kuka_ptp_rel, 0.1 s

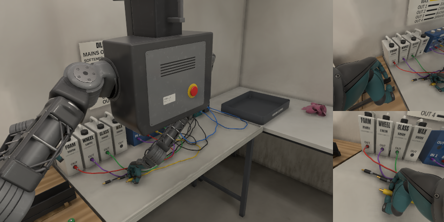R joints 33 31 -112 103 -25 -66 138, 264 -14 -1, 6 39 -92, 99 -16 0, 11, tips 17 29 106, 18 65 108, 6 44 74, -10 41 66. L joints -50 51 24 141 60 -57 29, 300 274 248, -20 -41 -89, -98 8 18, 11, tips 17 -29 106, 17 -66 108, 7 -43 74, -10 -40 66. Torso joints 546. Base. Camera -588 515 789, 68 -62 -39, -69 -73 -3

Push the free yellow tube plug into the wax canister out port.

R: PTP_REL {A1 -0.10, A2 -0.30, A3 -0.15, A4 -0.60, A5 -0.14, A6 0.18, A7 0.35}
R: GRIP(11.2)
L: PTP_REL {A1 -0.08, A2 -0.03, A3 0.14, A4 0.03, A5 0.08, A6 -0.05, A7 -0.06}
L: GRIP(11.0)
